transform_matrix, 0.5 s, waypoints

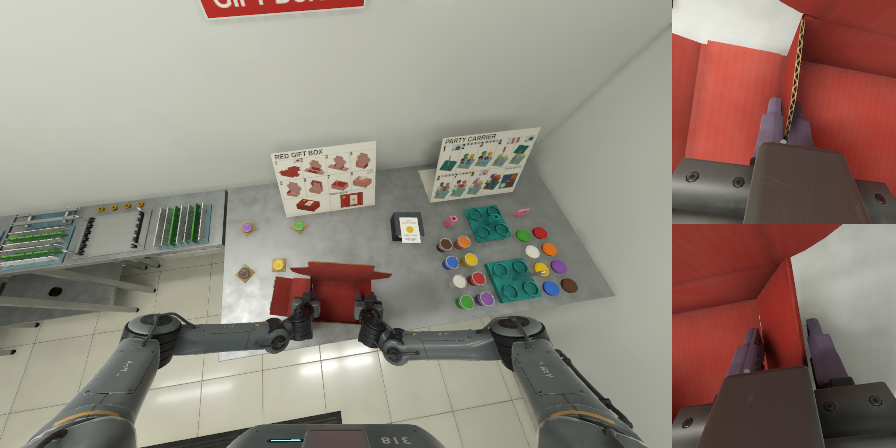R 319 -113 900, 58 -3 -82, -6 -100 0, 44. L 327 101 880, 54 -5 -84, -7 -100 2, 8. Base. Head 0 66. Camera 219 1 1807, 41 0 -91, 0 -100 0
right matrix: 0.815 -0.063 0.576 0.319 -0.053 -0.998 -0.034 -0.113 0.577 -0.003 -0.817 0.900; gripper: 0.044
left matrix: 0.841 -0.074 0.536 0.327 -0.054 -0.997 -0.053 0.101 0.538 0.015 -0.843 0.880; gripper: 0.008
base: 0.000 0.000 0.000
head: -0.001 1.151

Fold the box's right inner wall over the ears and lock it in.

right matrix: 0.818 -0.068 0.572 0.318 -0.053 -0.998 -0.044 -0.127 0.573 0.006 -0.819 0.896; gripper: 0.000
left matrix: 0.838 -0.078 0.539 0.331 -0.059 -0.997 -0.054 0.102 0.542 0.013 -0.840 0.871; gripper: 0.007
